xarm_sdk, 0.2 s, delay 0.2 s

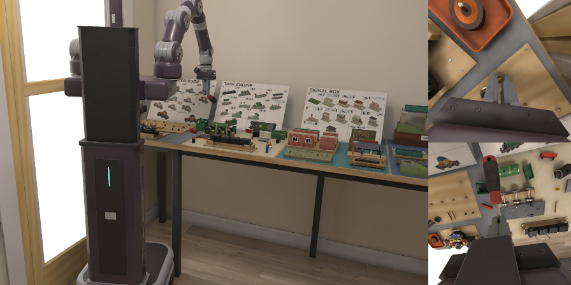R 463 -315 227, 7 -2 -100, -29 -96 0, 5. L 528 86 13, -1 0 -100, 94 35 -1, 12. Base. Camera -1618 -545 507, 96 8 -26, 9 -100 3
right.set_servo_cartesian([463.1, -315.3, 226.7, 179.9, -4.1, -17.0])
right.set_gripper_position(46)
left.set_servo_cartesian([528.1, 85.7, 12.6, -179.7, -0.2, 110.3])
left.set_gripper_position(108)
base.move(0.0, 0.0, 0.0)

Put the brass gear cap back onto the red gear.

right.set_servo_cartesian([463.1, -315.2, 227.0, 179.9, -4.2, -17.0])
right.set_gripper_position(0)
left.set_servo_cartesian([527.7, 85.3, 26.7, -179.7, -0.2, 110.3])
left.set_gripper_position(0)
